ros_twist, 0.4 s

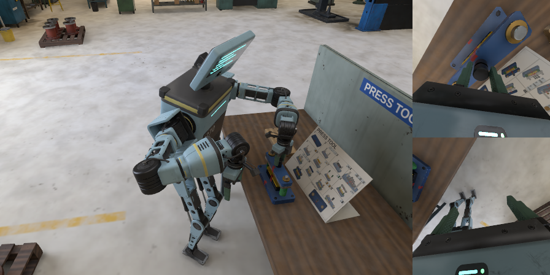R 345 -350 314, 0 1 -100, 0 -100 -1, 110. L 442 49 170, 0 0 -100, 38 92 0, 38. Base. Camera 582 -1029 1087, -37 71 -60, 89 46 0

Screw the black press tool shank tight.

right_twist: {linear: {x: 0.000, y: 0.000, z: 0.000}, angular: {x: 0.00, y: 0.00, z: 0.00}}
right_gripper: {position: 0.110}
left_twist: {linear: {x: 0.002, y: 0.001, z: -0.001}, angular: {x: 0.00, y: 0.00, z: 1.10}}
left_gripper: {position: 0.038}
cmd_vel: {linear: {x: 0.000, y: 0.000}, angular: {z: 0.000}}
